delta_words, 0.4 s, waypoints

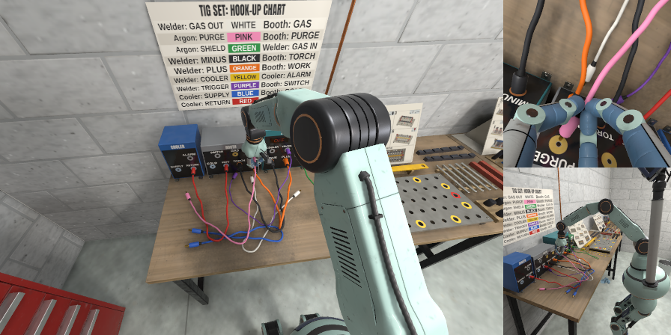R 9 550 553, -1 99 15, -100 0 -6, 0, tips 0 -12 147, 4 4 148, -5 4 143. Base. Head -8 46. Camera 685, 0 72 69, 100 0 0

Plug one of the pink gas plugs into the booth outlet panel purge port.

R right 1 up 4 away 6 tipnear 4 ccw 4 tipright 1 open 31t500527483i466479467m523485480 B500500500 E502500
